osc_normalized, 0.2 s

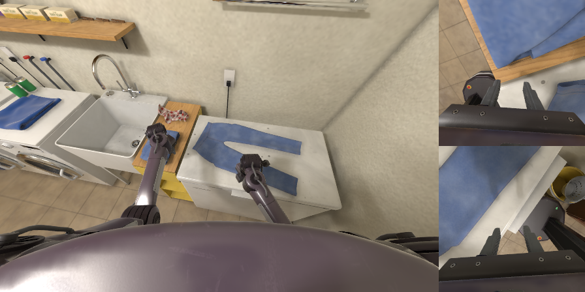R 381 -119 939, 0 0 -100, -90 -44 0, 44. L 531 272 942, 0 0 -100, 82 -58 0, 44. Base. Head 0 56. Camera 126 1 1644, 56 0 -83, 0 -100 0

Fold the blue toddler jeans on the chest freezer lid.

[0.003, -0.091, 0.007, 0.006, -0.011, -0.220, 0.20, 0.054, -0.082, 0.003, -0.001, 0.007, 0.183, 0.21, 0.000, 0.000, 0.000, 0.000, 0.000]
